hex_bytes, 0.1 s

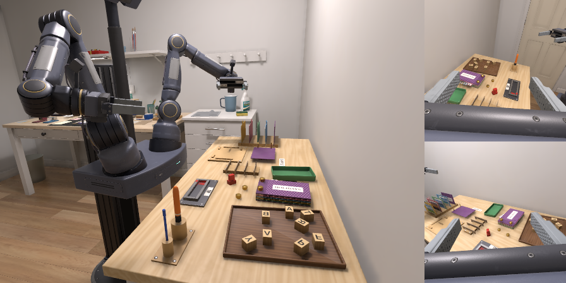R -198 83 636, 93 17 33, 33 2 -94, 110. L 88 70 1095, -1 16 -99, -100 -4 0, 110. Base. Camera 1172, -1 28 96, 100 4 0

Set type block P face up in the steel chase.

7F88598197DF7ED7F0000800800800800800800000800800800
